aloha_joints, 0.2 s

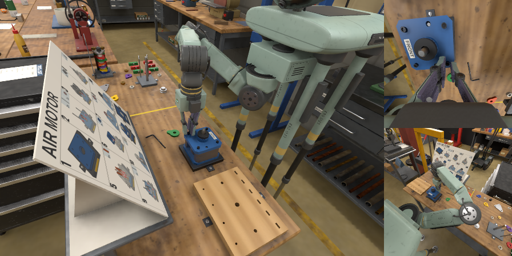R joints 64 114 -66 126 -57 93 164, 557 45 83, 0 1 -100, 99 -10 0, 11. Torso joints 613. Base. Camera 812 504 524, -39 -66 -64, -89 46 7
[1.120, 1.982, -1.153, 2.202, -0.996, 1.629, 2.863, 0.09, 0.613, 0.000, 0.000, 0.000]

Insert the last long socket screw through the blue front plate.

[1.092, 1.946, -1.146, 2.201, -1.021, 1.666, 2.689, 0.12, 0.612, 0.000, 0.000, 0.000]
